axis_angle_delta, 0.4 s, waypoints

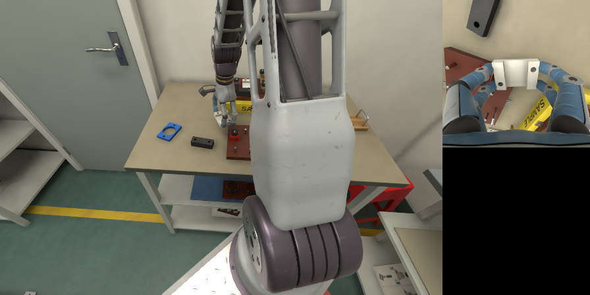R 743 -239 74, 1 0 -100, 94 -33 1, 71, tips 18 -44 147, 18 43 147, -18 43 147, -18 -44 147. Base. Camera 287 141 543, 52 -42 -74, -63 -78 0

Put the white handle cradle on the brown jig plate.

position: -9.6 -2.6 1.0; rotation: 0.01 -0.01 -1.00 18.8; gripper: 5.6; thumb: 0.0 1.0 -0.1; index: 0.0 -1.7 -0.2; middle: 0.0 -1.7 -0.2; ring: 0.0 1.8 -0.2
base: 0.0 0.0 0.0
